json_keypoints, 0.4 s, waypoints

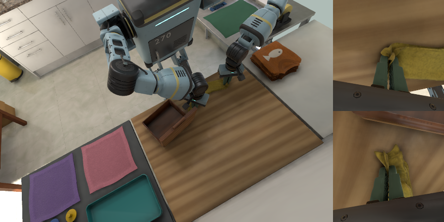R 421 -80 15, -9 -7 -99, -81 -58 11, 4. L 393 140 15, -5 -11 -99, -41 -90 12, 5. Base. Camera 816 -292 817, -49 8 -87, 48 86 -19
{"right": {"points": [431.6, -71.2, 134.5, 430.7, -72.6, 13.9, 411.3, -86.4, 16.6]}, "left": {"points": [398.8, 153.2, 134.1, 387.5, 128.1, 16.6, 398.0, 151.1, 13.5]}, "base": [0.0, 0.0, 0.000]}

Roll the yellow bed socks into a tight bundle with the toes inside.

{"right": {"points": [431.7, -70.8, 141.6, 429.3, -70.0, 21.2, 412.7, -81.6, 23.2]}, "left": {"points": [400.2, 158.0, 146.1, 388.9, 133.8, 28.6, 398.4, 153.1, 25.7]}}
